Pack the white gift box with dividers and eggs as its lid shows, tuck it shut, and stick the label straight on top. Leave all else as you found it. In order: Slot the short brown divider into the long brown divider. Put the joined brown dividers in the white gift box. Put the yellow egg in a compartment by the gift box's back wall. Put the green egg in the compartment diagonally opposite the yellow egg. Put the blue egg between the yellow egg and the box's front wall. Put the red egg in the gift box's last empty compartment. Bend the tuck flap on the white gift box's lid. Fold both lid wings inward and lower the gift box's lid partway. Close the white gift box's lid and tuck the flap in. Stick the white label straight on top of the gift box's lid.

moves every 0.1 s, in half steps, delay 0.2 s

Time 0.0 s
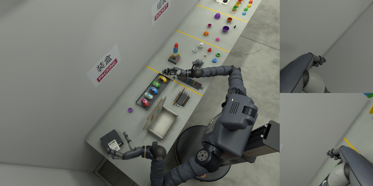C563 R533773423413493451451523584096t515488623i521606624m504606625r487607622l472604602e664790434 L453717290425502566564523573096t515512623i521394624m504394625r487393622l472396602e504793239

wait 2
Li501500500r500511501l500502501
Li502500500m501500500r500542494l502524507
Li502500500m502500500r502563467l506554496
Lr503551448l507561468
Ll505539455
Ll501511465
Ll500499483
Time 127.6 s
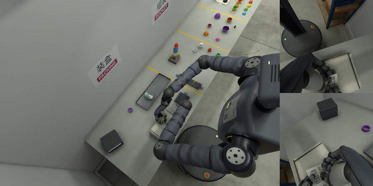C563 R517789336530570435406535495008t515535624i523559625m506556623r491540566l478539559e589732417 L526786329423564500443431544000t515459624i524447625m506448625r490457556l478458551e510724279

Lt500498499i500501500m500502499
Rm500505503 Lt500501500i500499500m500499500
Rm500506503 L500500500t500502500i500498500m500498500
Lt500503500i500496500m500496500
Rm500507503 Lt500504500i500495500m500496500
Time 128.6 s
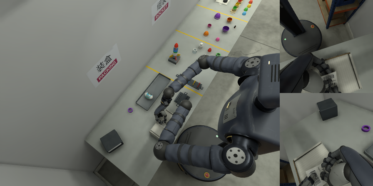C563 R517789336530570435406535495008t515535624i523559625m506556624r491540566l478539559e589732417 L526786329423564500443431544013t515466624i524438625m506439625r490459559l478460554e511724279

L510498490i500499501m500503501r500500502l500500502e496490503
R502506500m500510504 L521498483i500500501r500500502l500500502e491484506
L527498480i500502500r500500502e495490503
Rm500510504 L527494474r500500502e494488501
Rm500511504 L524480458e481466498
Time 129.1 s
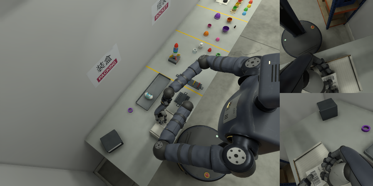C563 R517788336530570435406535495008t515535624i523559625m506556625r491540566l478539559e589732417 L530786326423564500443431544014t515467624i524437626m506439626r490460564l479461559e509722279

R502504500 L519464443e471450490
R502490500 L501446434e467442470
R504476497 L484436434e463426457
R514476489 L475434438e470426451
R525484481m500494498 L477440446
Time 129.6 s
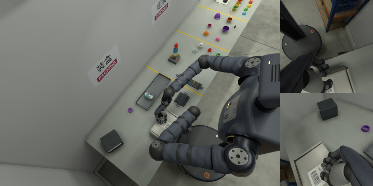C563 R518787336530570435407535495012t515535624i523559625m506565628r491540566l478539559e589731418 L534776313423564500443431544013t515467624i524439625m506439626r490460566l479461559e502708274

R525498481m500492497 L488462470
R518510486m500492497 L496488491
R509524494
R502532500e499508494
R498524500
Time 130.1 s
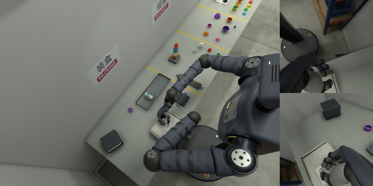C563 R523786332530570436407536495009t515535624i523559625m506559626r491540566l478539559e591732418 L530766303423564500443431544013t515467624i524439625m506439626r490460566l479461559e499700266

hold
Rm500503501
R504502501m500504502
R504488499m500505502
R507476496m500505502
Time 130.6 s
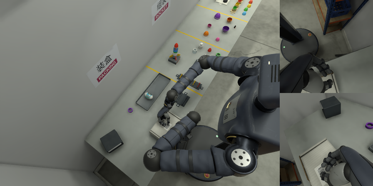C563 R522789332530570435407535495007t515535624i523559625m506555624r491540566l478539559e591732417 L530766303423564500443431544013t515467624i524439625m506439626r490460566l479461559e499700266

R519478484m500501500
R530494476m500499500
R523516481
R509532492
R502524500
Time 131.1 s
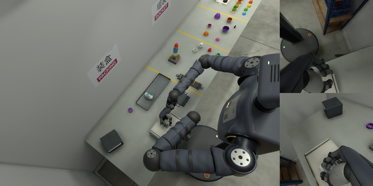C563 R527786328530570435407536495009t515535624i523559625m506559626r491540566l478539559e593733418 L530766303423564500443431544013t515467624i524439625m506439626r490460566l479461559e499700266

R502510500
L500500500
R502504502
R501488504m500504501
R494472509m500504501
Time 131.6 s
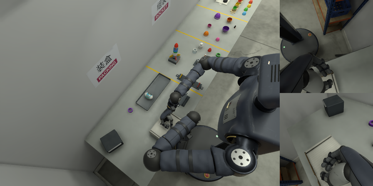C563 R527789328530570435406535495008t515535624i523559625m506556624r491540566l478539559e593734417 L530766303423564500443431544013t515467624i524439625m506439626r490460566l479461559e499700266

R463474530m500501500
R441492549m500499500e473472506
R455514538
R480528514
R498522500
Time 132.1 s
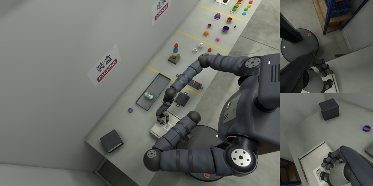C563 R518786336530570435407536495009t515535624i523559625m506559625r491540566l478539559e589730418 L530766304423564500443431544013t515467624i524439625m506439626r490460566l479461559e499700266

R502508500
hold
Rm500502501
R504502501t500495500i500505500m500509501 Lt500505500i500495500m500495500
R506482501t500486500i500513500m500519501 Lt500514500i500487500m500487500
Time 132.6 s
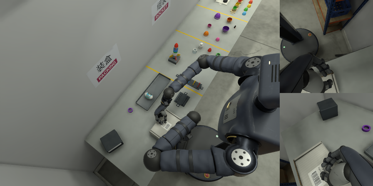C563 R518789336530570435407535495008t515535624i523559625m506556624r491540566l478539559e589731417 L530766303423564500443431544013t515467624i524439625m506439626r490460566l479461559e499700266

R509456502t500483501i500517501m499526501 Lt500515500i500485500m500485500
R520432506t500487500m499517500
R539420510t500493500m500504500
R557422517
R568432521m501496500
